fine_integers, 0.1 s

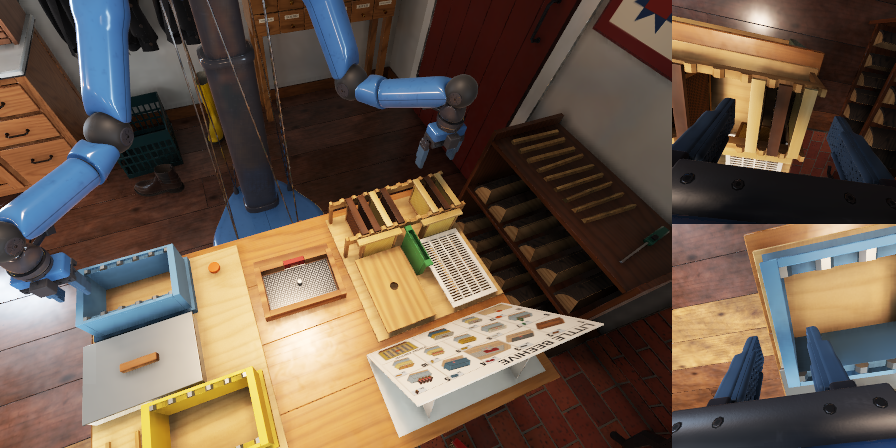R 513 -510 156, 0 0 -100, 1 100 0, 45. L 458 477 205, 0 0 -100, 0 100 0, 94. Base. Camera 1011 -79 921, -51 23 -83, 36 93 4
51252,-50984,15598,-123,-31411,39,4523,45832,47652,20464,0,-31411,5,9400,0,0,0

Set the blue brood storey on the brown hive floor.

51226,-50949,15054,-106,-31413,35,4523,45826,47635,20476,0,-31413,1,9400,2,1,0
